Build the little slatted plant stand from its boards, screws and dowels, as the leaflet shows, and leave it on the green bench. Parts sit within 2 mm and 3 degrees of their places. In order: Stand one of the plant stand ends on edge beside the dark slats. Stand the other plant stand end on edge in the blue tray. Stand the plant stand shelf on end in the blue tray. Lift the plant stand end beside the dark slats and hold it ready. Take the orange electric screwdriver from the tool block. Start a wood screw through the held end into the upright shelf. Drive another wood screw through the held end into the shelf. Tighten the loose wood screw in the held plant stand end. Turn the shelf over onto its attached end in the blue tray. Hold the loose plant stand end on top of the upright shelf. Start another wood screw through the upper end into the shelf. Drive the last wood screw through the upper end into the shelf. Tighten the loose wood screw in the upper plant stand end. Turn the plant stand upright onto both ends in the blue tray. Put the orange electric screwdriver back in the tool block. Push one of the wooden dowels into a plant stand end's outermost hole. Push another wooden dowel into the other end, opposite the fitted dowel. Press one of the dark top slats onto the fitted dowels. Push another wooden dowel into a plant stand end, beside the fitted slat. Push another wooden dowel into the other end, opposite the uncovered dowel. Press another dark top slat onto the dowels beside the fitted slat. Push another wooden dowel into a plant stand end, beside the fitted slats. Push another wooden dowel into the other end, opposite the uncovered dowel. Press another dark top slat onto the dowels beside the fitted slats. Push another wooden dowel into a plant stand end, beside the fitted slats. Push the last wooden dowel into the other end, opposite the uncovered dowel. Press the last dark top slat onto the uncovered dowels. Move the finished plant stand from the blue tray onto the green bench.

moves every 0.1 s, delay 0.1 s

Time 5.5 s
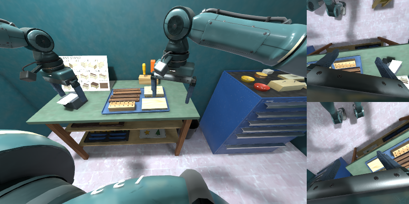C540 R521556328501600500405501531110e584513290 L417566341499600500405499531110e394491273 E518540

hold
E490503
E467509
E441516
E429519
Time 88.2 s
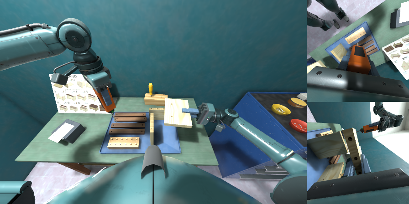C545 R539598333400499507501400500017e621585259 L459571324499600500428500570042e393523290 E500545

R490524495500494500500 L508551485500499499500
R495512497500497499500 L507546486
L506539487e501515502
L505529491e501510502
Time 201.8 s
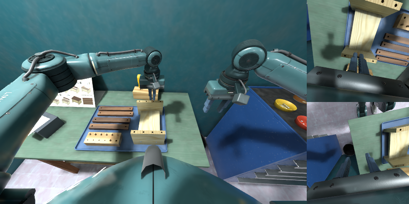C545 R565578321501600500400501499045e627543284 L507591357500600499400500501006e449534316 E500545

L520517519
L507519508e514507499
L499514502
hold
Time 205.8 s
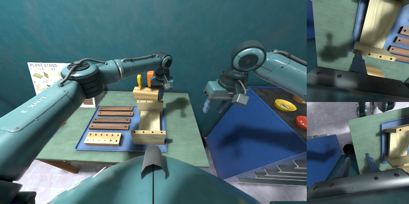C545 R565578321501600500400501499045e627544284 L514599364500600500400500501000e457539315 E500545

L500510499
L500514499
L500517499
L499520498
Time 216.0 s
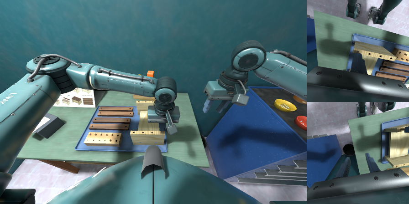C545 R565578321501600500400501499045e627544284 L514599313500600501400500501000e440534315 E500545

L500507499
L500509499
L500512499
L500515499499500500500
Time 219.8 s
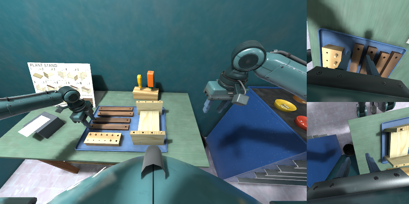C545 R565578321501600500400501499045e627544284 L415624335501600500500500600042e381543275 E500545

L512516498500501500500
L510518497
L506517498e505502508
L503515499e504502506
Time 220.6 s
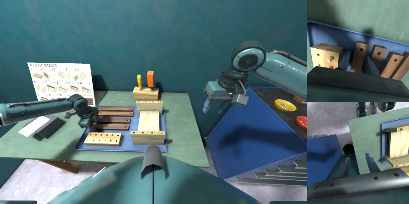C545 R565579321501600500400501499045e627544284 L419635334500600500501500600042e384546279 E500545

hold
L500500500500500500460
L500500500500500500460
L500500500500500500461
hold
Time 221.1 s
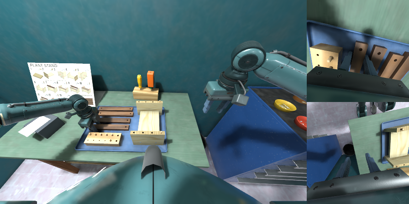C545 R565579321501600500400501499045e627544284 L419635334500600500501500600032e384546279 E500545

hold
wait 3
R498500500500500504504 L500489500
R495501501500500508500 L500478500
R493501501500500511500 L500469500
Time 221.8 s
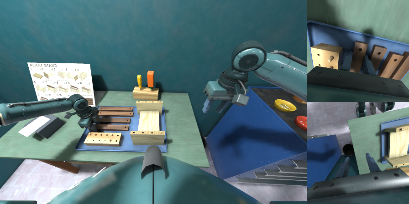C545 R565579321499600500400499499049e628544283 L419634334500600500501500600031e383546278 E500545

R492501502500500515500 L502465499499499499500
R490501502500500519500 L515461495493494494500
R488500501501500521500 L530460489487489489500
R487501501501500523500 L542463485482484484500
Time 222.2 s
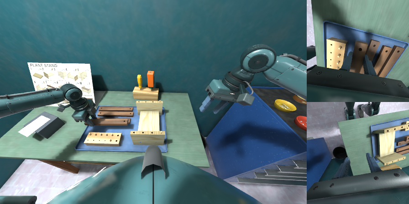C545 R561579322473596500404473499049e632546275 L424616333507600494495506600031e382540277 E500545

R487500502500500524500 L550466483479480481500e507495512
R488499502500501524500 L554466483478479480500
R488499502500501524500 L555466483478479479500
R488499502500500524500 L556469482478479479500
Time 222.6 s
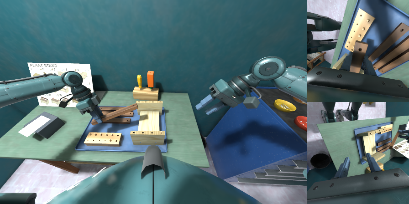C545 R555579322440580500420440500049e636548265 L445601326539588473474539588031e384540280 E500545

R489498502500500524500 L557471483478479479500e501506501
R490498502501501524500 L559474484478479479500e502508502
R490498502501501524500 L559477485478479479500e501512500
R490497502500500524500 L559480485479480479500e502517500
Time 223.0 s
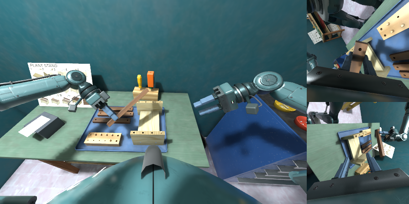C545 R550579323416554501446416500049e637550260 L470589319572561466468572561031e385543281 E500545

R490497502500500524500 L559482486479480479500e503524499
R491498502500500522500 L560483486479479480500e505535497
R493497502500501520500 L558483487479479480500e508545494
R494497501500500517500 L552484489481481481500e512549492
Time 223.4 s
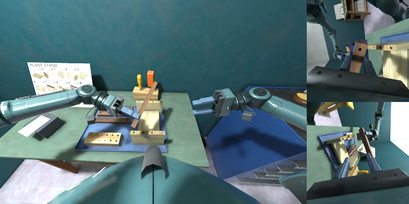C545 R546577324403525500475403500049e637555259 L493582314592531476477592531031e386552281 E500545

R495498500501500514500e493521498 L544486492483483484500e516547492
R496499500501500511500e493521497 L533490495487487487500e515538493
R498500500500500507500e495515498 L522494496491491491500e512528494
R499499501500500503500 L511497498e507516496
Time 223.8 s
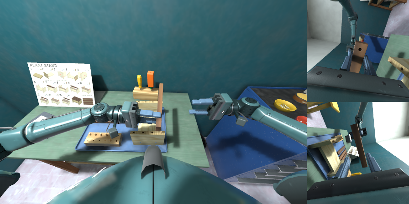C545 R544576324400502501498400500049e634565258 L514576311600502497498600502031e393573278 E500545

R500499500500500501500 L504499499499498498500e503506498
L501500500e501502499
L500500500500500500500e500501500
hold
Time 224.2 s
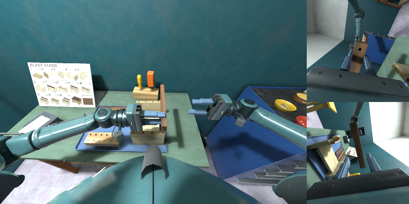C545 R544576324400500501500400500049e633565258 L515576310600499500501600500031e394575277 E500545

hold
R488500498e496507501
R476500496499500500500e492516502
R464499493e487525504
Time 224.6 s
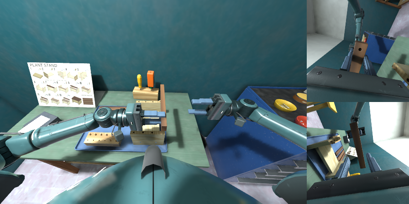C545 R542576324400500501500400500049e633566258 L515576310600500499500600500031e394575277 E500545

R458499492499500500500e483529507
R459499493e483524510
R464499496e486515513
R472499498
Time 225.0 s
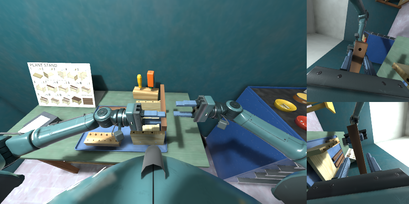C545 R525576321400500501500400501049e626577261 L515575310600500499500600500031e394575277 E500545

R480500500
R489500500
hold
hold
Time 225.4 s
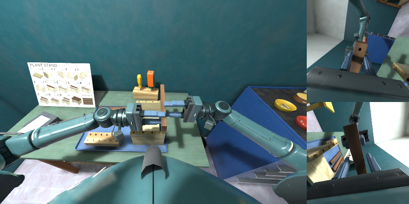C545 R516576320400500501500400501049e622580266 L515575310600500499500600500031e394575277 E500545

hold
R500500500500500500460
R500500500500500500460
R500500500500500500460
R500500500500500500463
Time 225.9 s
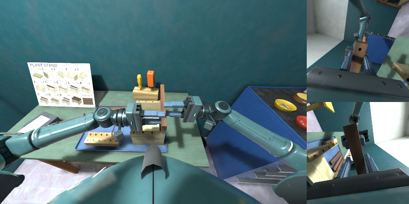C545 R516575320400500501500400501033e622580266 L515575310600500499500600500031e394575277 E500545

hold
hold
hold
hold
L500499500501500500515
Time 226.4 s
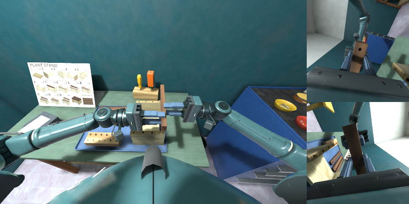C545 R516575320400500501500400501031e622580266 L515576310600500499500600499031e394574277 E500545

hold
hold
hold
hold
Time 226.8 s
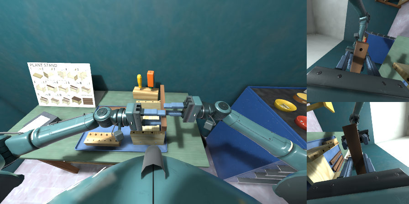C545 R516576320400500501500400501031e622580266 L515575310600500499500600500046e394574277 E500545

hold
R509500501 L489500500
R517503501500500497500 L477501501500500501500e488499481
R511508502499499486500 L468504501500500508500
R501512504499499474500 L463508500500500518500
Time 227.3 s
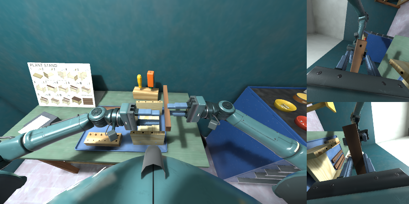C545 R520577321400505501495400502031e624579264 L509576310600502499498600500046e391574273 E500545

R495516506500499466500 L462512500501501528500e475452495
R494518507500500464500 L462515501501501535500e482454498
R494517508500500464500 L460515502501500538500
R495517508500500463500 L458515503501500538500
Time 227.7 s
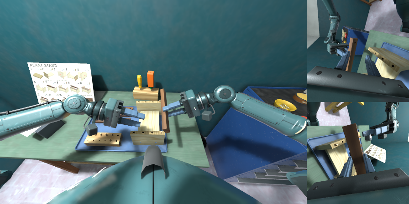C545 R518584323415553499447415501031e626564277 L492581310589545499455589501046e381556270 E500545

R496516509500500462500 L456515503501500538500
R497515509500501463500 L456513502501500538500
R498514508500501463500 L458513502501500539500
R499513507500500464500 L460515501500500539500
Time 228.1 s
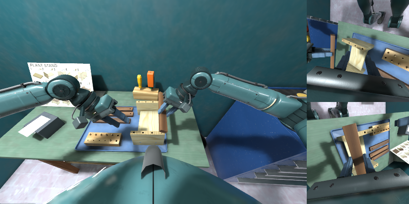C545 R516592328463593500407463502031e606552303 L470588311544590500410544501046e381543275 E500545

R499512506500499468500 L462517501500500537500
R499513505500500475500 L465521501501500532500e514494522
R499515503500500487500 L471534501500501520500
R499516501500500496500 L477546500
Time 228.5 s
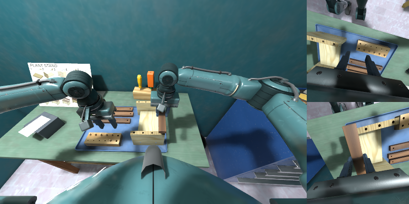C545 R516598330499600500400499501031e591548311 L456596312503600501400503500046e385541282 E500545

R499511500 L484550499
L490545499
L495534499
L497523500
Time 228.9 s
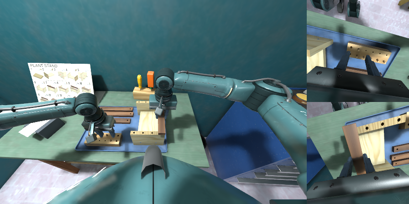C545 R516601330500600500400500501031e588549312 L449617312500600500400500501046e384549278 E500545

L499511500
L500503500
hold
hold
R500501499500499499500 L500500500501500500474
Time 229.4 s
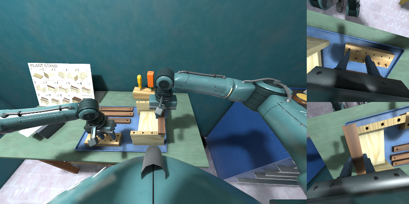C545 R516601330500600500400500501031e588549312 L449620312500600500400500501046e384550278 E500545

R499502499499499499500
R499503500
R500504500
R500505500
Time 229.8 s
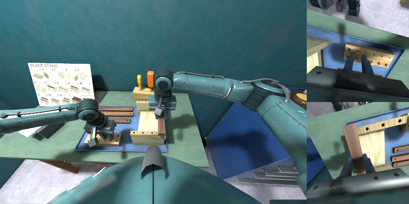C545 R516602330501600499400501500031e588550312 L449620312500600501400500501020e384550278 E500545

R500506499
hold
hold
R501503500
R501501500
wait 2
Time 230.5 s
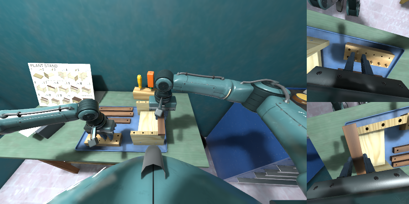C545 R516603330500600500400500500031e588550312 L449620312500600501400500501020e384550278 E500545

R500501500500500499510
R500501500500500499506
hold
hold
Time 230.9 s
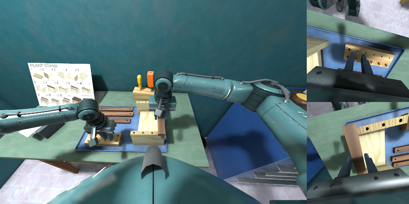C545 R516603330501600500400501500037e588550312 L449620312500600501400500501020e384550278 E500545

R500499500
hold
hold
hold
R500494500
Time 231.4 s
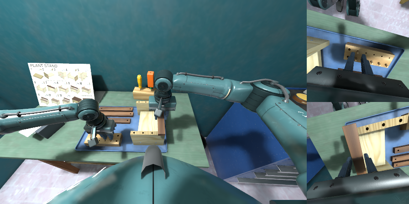C545 R516603330501600500400501500037e588550312 L449620312500600501400500501020e384550278 E500545

R500489500
R500492500
hold
hold
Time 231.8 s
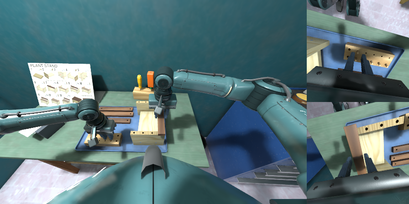C545 R516600330501600500400501500037e588549312 L449620312500600501400500501020e384550278 E500545

R501498509500500500475
R502497517
R502498518
R501500514
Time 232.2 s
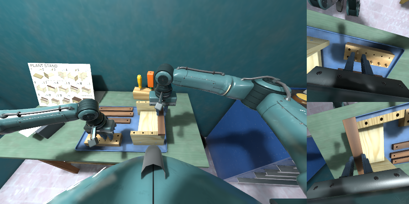C545 R516599335501600499400501500015e587548313 L449620312500600501400500501020e384550278 E500545

R500502508
R500505503
R500508499
R500510498
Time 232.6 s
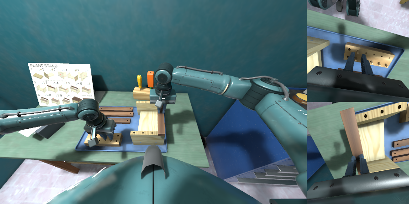C545 R516601337501600499400501500012e586548313 L449620312500600501400500501020e384550278 E500545

R500512498
R500517498
R500520497
R500522497e498507500
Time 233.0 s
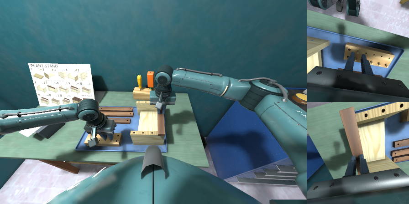C544 R516602338501600501400501500012e586550313 L449620312500600501400500501020e384550279 E500545

R500522497 Le500497502
hold
hold
hold
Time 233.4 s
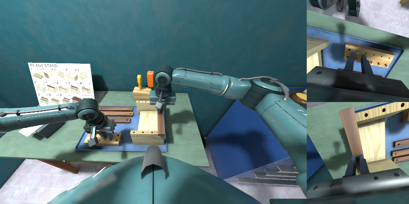C544 R516602338501600501400501500012e586548313 L449620312500600501400500501020e384549279 E500545

R500510497498500499538 L500507501
R501498496 L500514501
R506481495 L500515501
R513465494 L501511500
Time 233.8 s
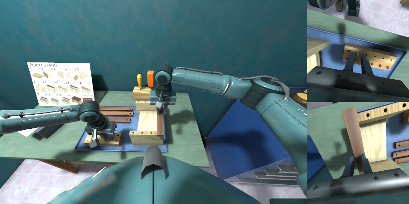C545 R517598336502600499400502500031e587547313 L449624312500600500400500501020e385550279 E500545

R529467488 L501506499
R544478484500500501500e542489482
R551485482e549490475
R552486481500500500500
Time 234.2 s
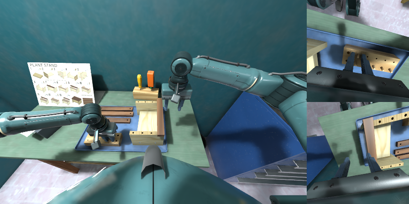C545 R534587330500600500400500500050e604541306 L449626311500600501400500501020e385551279 E500545

R551487480500500500500
R550487481
R547489482
R541490485 L500501500
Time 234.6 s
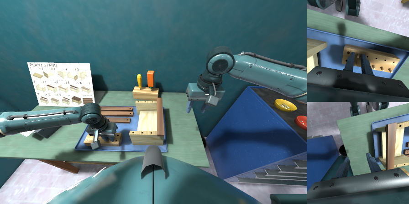C545 R555581322500600500400500501050e622539290 L449625312500600501400500501020e385551279 E500545

R530492489
R520495493
R510498497500501500500
R503500499
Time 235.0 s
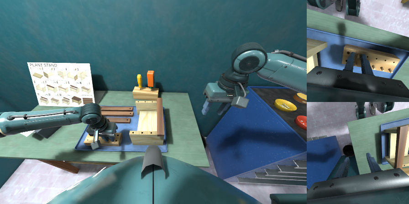C545 R565579319500600500400500501050e629538282 L449626312500600501400500501020e385551279 E500545

hold
hold
L500500500500500500480
R500500500
hold
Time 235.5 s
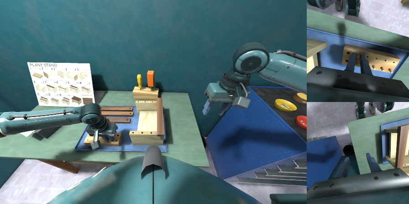C545 R565579319500600500400500501050e629538282 L449626312500600501400500501011e385551279 E500545

hold
hold
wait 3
L500489500
L500477500
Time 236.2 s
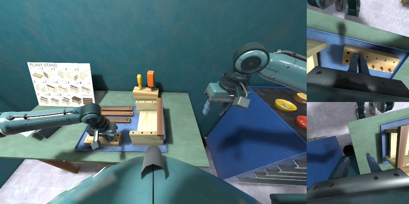C545 R565579319500600500400500501050e629538282 L449625311500600500400500501006e385551279 E500545

L499464500
L500456500
L502448502
L506446506e504478509
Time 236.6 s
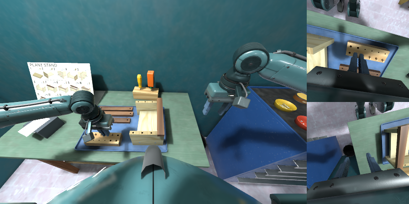C545 R565579319500600500400500501050e629538282 L449605312500600501400500501006e383544278 E500545

L518455517
L531468529
L540484536499500500500
L543495539
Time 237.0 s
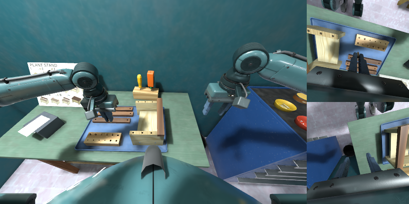C545 R565579319500600500400500501050e629538282 L461590323500600500400500501006e393539292 E500545

L544500541
L544500541
L544501541
L544501541e550498524
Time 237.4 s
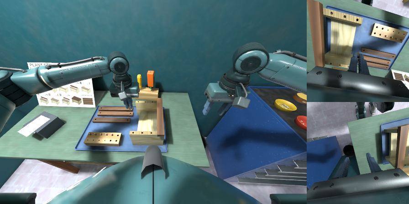C545 R565579319500600500400500501050e629538282 L480590341500600499400500501006e414539307 E500545

L544501541e554496521
L544502540e555498516
L540506537e554502511
L533511531e547502506
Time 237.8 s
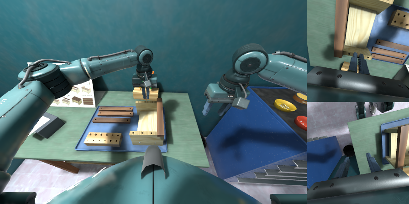C545 R565580319500600500400500501050e629538282 L498591359500600499400500501006e438539315 E500545

L518517519e528507502
L506518508e510511500
L500512502e501506500
hold
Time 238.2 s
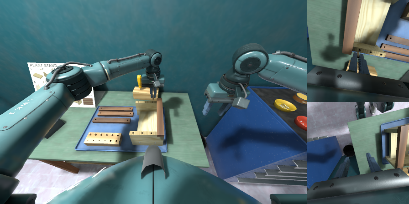C545 R565579319500600500400500501050e629538282 L503597364500600500400500501006e446542316 E500545

hold
hold
L497504500
L495508499
L496510498
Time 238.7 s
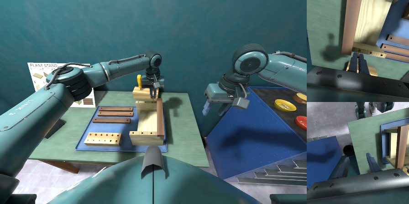C545 R565580319500600500400500501050e629538282 L503598364500600501400500501006e445542316 E500545

L498509499
L500509500
L500508500
L500505500
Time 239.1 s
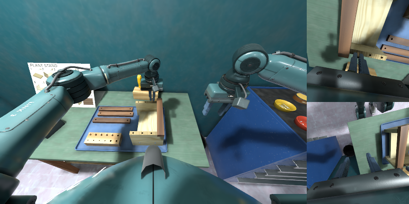C545 R565580319500600500400500501050e629538282 L502602363500600501400500501006e444544315 E500545

hold
hold
L500500501
hold
hold
